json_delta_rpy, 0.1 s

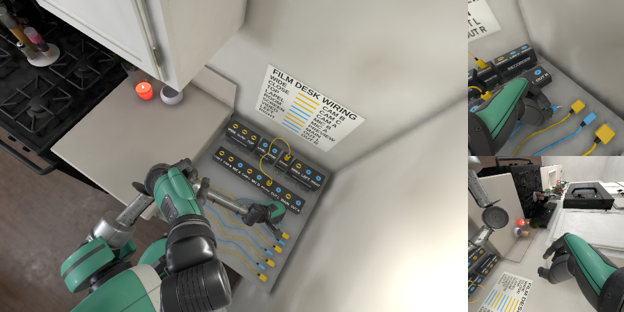R 406 134 583, 70 24 -67, -32 95 1, 10, tips 15 29 125, 15 65 125, 6 44 74, -10 40 66, -21 39 60. L 631 -78 22, 2 -40 -92, -100 -4 0, 0, tips 16 -36 123, 17 -54 125, 7 -44 64, -10 -42 57, -21 -42 52. Base. Camera 355 17 1028, 29 22 -93, 77 -63 8

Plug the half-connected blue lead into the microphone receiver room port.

{"left": {"grip": 0.04, "thumb": {"thumb_x": 0.0, "thumb_y": 2.7, "thumb_z": 0.0}, "index": {"index_x": -0.5, "index_y": -3.3, "index_z": -0.1}}}
